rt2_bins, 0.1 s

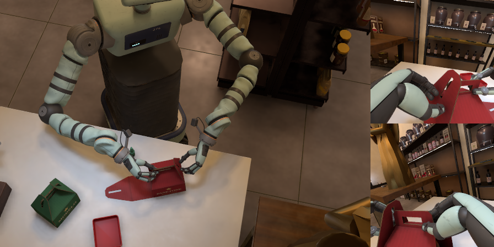R 636 -166 128, 31 84 -44, 95 -28 13, 0, tips 14 33 104, 18 44 105, 3 44 101. L 650 -67 126, -14 -78 -62, -98 18 -1, 17, tips 13 -24 105, 17 -53 105, 3 -55 105. Base. Camera 1199 -361 1581, -42 22 -88, 40 92 4

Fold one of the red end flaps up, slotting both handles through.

0 128 128 128 128 128 128 255 128 128 128 128 128 128 128 128 128 128 129 128 128 128 128 196 128 128 128 128 128 128 128 128 128 128 128 128
